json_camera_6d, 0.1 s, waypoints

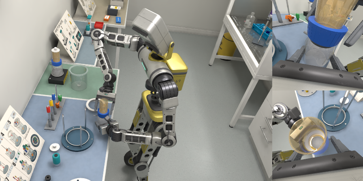R -200 127 1599, -20 98 2, -98 -20 5, 86. L -208 194 1645, -48 -28 83, 88 -22 43, 79. Base. Camera 2048, 12 -77 -63
{"right": {"position": [-0.200, 0.127, 1.599], "rotation": [-0.056, 0.009, -0.998, -0.979, -0.199, 0.053], "gripper": 0.086}, "left": {"position": [-0.208, 0.194, 1.645], "rotation": [-0.061, -0.934, -0.353, 0.875, -0.220, 0.431], "gripper": 0.079}, "base": [0.000, 0.000, 0.000]}

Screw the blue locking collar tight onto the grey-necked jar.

{"right": {"position": [-0.200, 0.128, 1.599], "rotation": [0.290, 0.021, -0.957, -0.954, 0.084, -0.287], "gripper": 0.086}, "left": {"position": [-0.208, 0.194, 1.646], "rotation": [-0.068, -0.937, -0.342, 0.877, -0.220, 0.428], "gripper": 0.071}, "base": [0.000, 0.000, 0.001]}
